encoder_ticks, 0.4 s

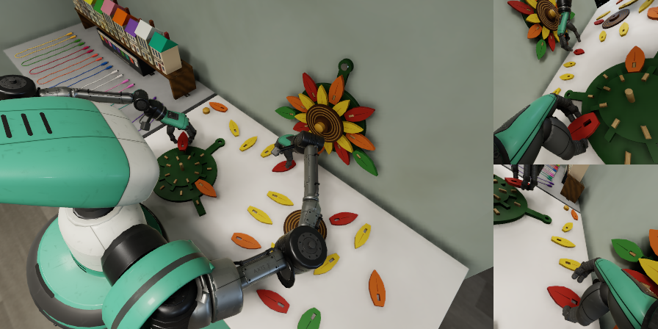R joints 81 24 -70 66 88 -62 -31, 629 -29 57, -1 0 -100, 41 91 0, 53, tips 15 13 125, 23 80 126, 7 81 125, -10 40 66, -22 39 60. L joints 39 100 -46 125 99 -35 -17, 421 309 55, 0 0 -100, -77 63 -1, 38, tips 15 -17 125, 24 -70 125, 6 -70 125, -10 -43 56, -22 -42 50. Torso joints 204. Base. Camera 85 -392 855, 43 44 -79, 71 -70 0
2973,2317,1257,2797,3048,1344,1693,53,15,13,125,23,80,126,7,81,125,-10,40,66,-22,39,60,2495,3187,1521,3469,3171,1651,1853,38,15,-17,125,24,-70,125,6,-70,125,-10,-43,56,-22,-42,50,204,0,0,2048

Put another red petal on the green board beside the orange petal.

2973,2296,1268,2742,3072,1330,1616,53,15,12,125,23,81,126,7,81,125,-10,40,66,-21,39,60,2495,3187,1521,3469,3172,1650,1852,23,15,-30,123,23,-64,124,6,-65,124,-10,-43,56,-21,-41,51,204,0,0,2048
